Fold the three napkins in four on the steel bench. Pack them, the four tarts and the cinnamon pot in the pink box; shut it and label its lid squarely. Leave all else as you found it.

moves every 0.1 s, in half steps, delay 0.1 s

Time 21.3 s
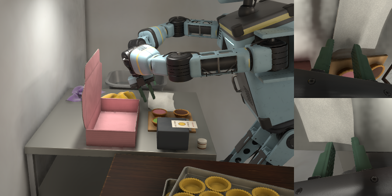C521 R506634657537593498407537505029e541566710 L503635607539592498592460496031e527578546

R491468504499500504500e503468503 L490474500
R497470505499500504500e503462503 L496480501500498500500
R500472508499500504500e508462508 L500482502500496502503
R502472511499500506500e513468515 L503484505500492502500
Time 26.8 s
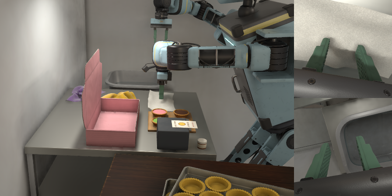C521 R517587691499599486400500505044e580547742 L518641631500600499505501600045e527572555

L498516500
L500514500
L500512500
L500508500
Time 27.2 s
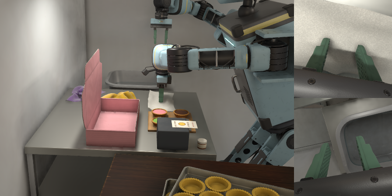C521 R517587691500599486400500505044e580547742 L517645631500600499505501600045e527575555

hold
hold
hold
L500504500500500500496
hold
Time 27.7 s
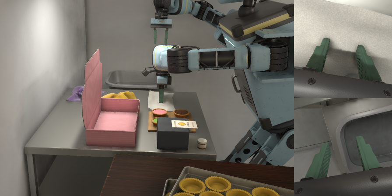C521 R517587691500599486400500505044e580547742 L518645631500600500505500600045e527575555

hold
hold
L500504498498500500494
hold
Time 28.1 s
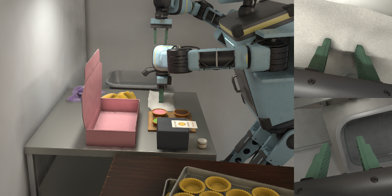C521 R517587691500599486400500505044e580547742 L518645631500600500505500600035e527575555

hold
L500504498500500500495
hold
hold
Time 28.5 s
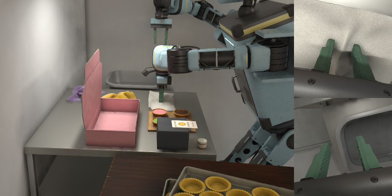C521 R517587691500599486400500505044e580547742 L518645631499600500505500600030e527575555

L500504498498500500494
hold
hold
L500504500500500500495
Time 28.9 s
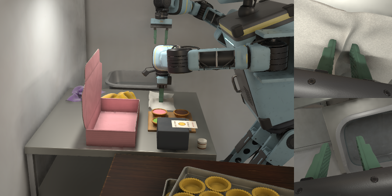C521 R517587691500599486400500505044e580547742 L518645631500600500505500600025e527575555

hold
hold
L500504498498500500494
hold
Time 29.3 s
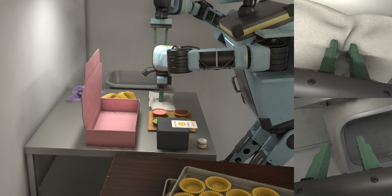C521 R517587691499599486400500505044e580547742 L518645631499600500505500600015e527575555

hold
L500504498500500498495
hold
hold
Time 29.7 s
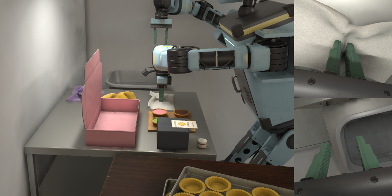C521 R517587691500599486400500505044e580547742 L518645631500600500505500600009e527575555

L500504500500500500497
hold
L500504498498500500495
hold
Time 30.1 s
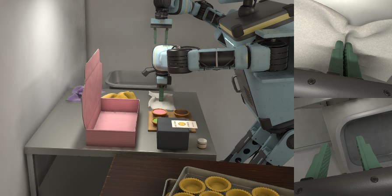C521 R517587691499599486400500505044e580547742 L518645631500600500505500600002e527575555

hold
hold
L500498500
L500490500
L500478500e498480498
